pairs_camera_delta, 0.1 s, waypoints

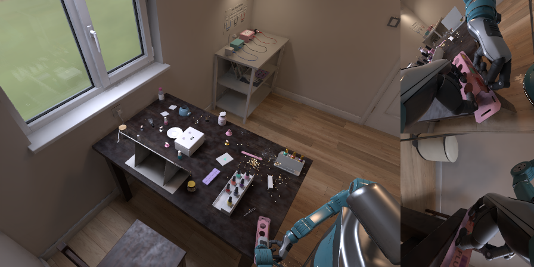R 344 603 1236, -74 31 59, -26 69 -68, 22, tips 17 21 107, 16 73 108, 6 43 74. L 305 589 1212, 0 71 70, -26 68 -69, 17, tips 17 -25 107, 16 -72 110, 6 -44 74. Base. Camera 2058, 0 -71 -71

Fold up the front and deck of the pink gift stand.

R: position x=+8 y=+1 z=-1 rotation rx=-0.1 ry=+0.7 rz=+0.6 grip=+1 thumb thumb_x=+0 thumb_y=+1 thumb_z=-1 index index_x=+0 index_y=+0 index_z=-1 middle middle_x=+0 middle_y=+0 middle_z=+0 | L: position x=-1 y=+0 z=+1 rotation rx=-0.1 ry=-0.1 rz=+0.1 grip=+1 thumb thumb_x=+0 thumb_y=+0 thumb_z=+0 index index_x=+0 index_y=-1 index_z=-1 middle middle_x=+0 middle_y=+0 middle_z=-1 | base forward=-1 left=+0 turn_left=+0.0
